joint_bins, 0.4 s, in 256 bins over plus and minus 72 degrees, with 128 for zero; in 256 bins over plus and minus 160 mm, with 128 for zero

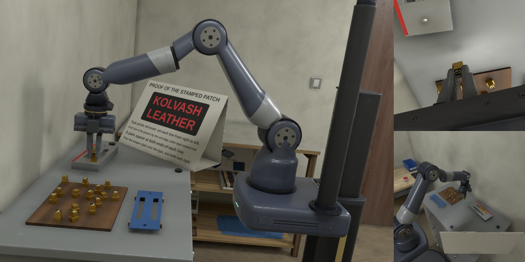R joints -5 48 62 0 68 90, 628 48 1032, 0 1 -100, -100 -8 -1, 11. Torso joints 587. Base. Camera 377 1059 1379, -5 -97 -23, -99 2 11

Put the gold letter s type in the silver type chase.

145 139 108 128 138 122 18 128 128 128 128
